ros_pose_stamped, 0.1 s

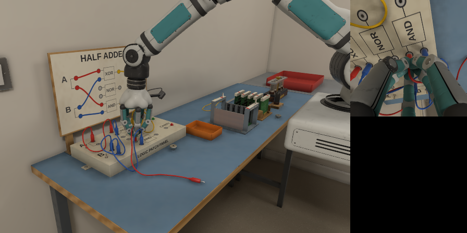R 626 259 82, 3 6 -100, -31 95 4, 5, tips 0 -6 147, 7 0 144, 6 12 149, -7 10 148, -9 0 144. Base. Camera 28 830 440, 56 -75 -35, -80 -61 1
pose: {position: {x: 0.6264, y: 0.2587, z: 0.0818}, orientation: {x: -0.156, y: 0.987, z: 0.025, w: 0.018}}
gripper: {position: 0.0047}
thumb: {thumb_x: 0.0000, thumb_y: -0.0063, thumb_z: 0.1466}
index: {index_x: 0.0071, index_y: -0.0001, index_z: 0.1435}
middle: {middle_x: 0.0056, middle_y: 0.0115, middle_z: 0.1489}
ring: {ring_x: -0.0066, ring_y: 0.0099, ring_z: 0.1482}
little: {little_x: -0.0093, little_y: -0.0005, little_z: 0.1442}
base: {forward: 0.0000, left: 0.0000, turn_left: 0.000}

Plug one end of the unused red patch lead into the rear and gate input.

pose: {position: {x: 0.6245, y: 0.2578, z: 0.0689}, orientation: {x: -0.155, y: 0.987, z: 0.024, w: 0.014}}
gripper: {position: 0.0000}
thumb: {thumb_x: 0.0000, thumb_y: -0.0017, thumb_z: 0.1442}
index: {index_x: -0.0040, index_y: 0.0004, index_z: 0.1373}
middle: {middle_x: 0.0049, middle_y: 0.0069, middle_z: 0.1473}
ring: {ring_x: -0.0035, ring_y: 0.0046, ring_z: 0.1451}
little: {little_x: 0.0007, little_y: 0.0005, little_z: 0.1372}
base: {forward: 0.0000, left: 0.0001, turn_left: 0.000}
